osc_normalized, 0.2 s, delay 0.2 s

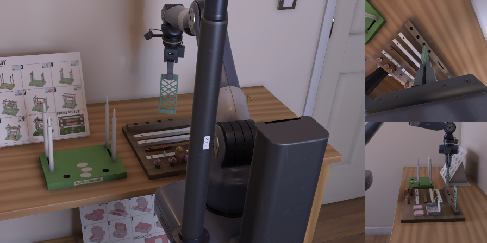R 667 -47 227, -1 -1 -100, 93 -36 0, 5. Base. Camera -956 584 1021, 80 -34 -49, -35 -93 8

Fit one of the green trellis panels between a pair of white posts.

[-0.021, 0.300, -0.023, 0.001, 0.004, -0.205, 1.00, 0.000, 0.000, 0.000]
